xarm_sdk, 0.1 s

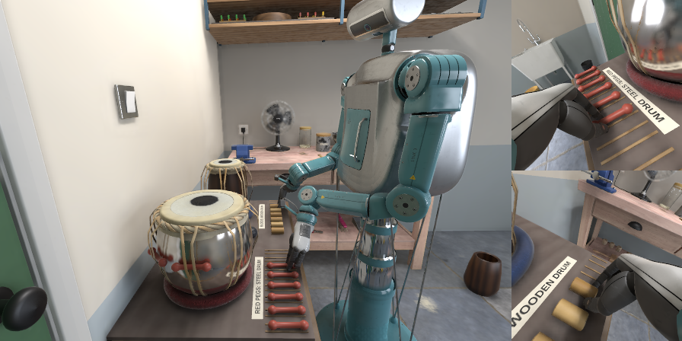R 356 -261 31, 35 11 -93, -3 -99 -12, 11, tips 16 27 124, 16 64 125, 6 43 74. L 362 184 28, 34 -4 -94, -2 -100 3, 1, tips 15 -34 125, 16 -57 127, 6 -43 74. Base. Camera 449 854 526, 1 -96 -27, -100 -1 -3
right.set_servo_cartesian([356.0, -261.1, 30.7, -172.4, -19.9, -4.4])
right.set_gripper_position(98)
right.move_thumb(15.6, 27.5, 124.4)
right.move_index(15.6, 63.7, 125.2)
right.move_middle(6.4, 43.4, 73.5)
left.set_servo_cartesian([362.1, 184.2, 28.3, 178.0, -20.0, -0.2])
left.set_gripper_position(10)
left.move_thumb(15.0, -34.3, 124.8)
left.move_index(15.8, -57.4, 127.0)
left.move_middle(6.5, -43.3, 74.4)
base.move(0.0, 0.0, 0.0)

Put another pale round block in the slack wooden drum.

right.set_servo_cartesian([356.1, -261.1, 30.5, -172.4, -19.9, -4.4])
right.set_gripper_position(0)
right.move_thumb(16.6, 42.5, 119.4)
right.move_index(17.6, 49.7, 120.2)
right.move_middle(6.4, 43.4, 70.9)
left.set_servo_cartesian([361.9, 183.4, 26.5, 177.8, -19.9, -0.2])
left.set_gripper_position(3)
left.move_thumb(17.0, -52.3, 117.8)
left.move_index(18.8, -39.4, 119.0)
left.move_middle(6.5, -43.2, 71.5)
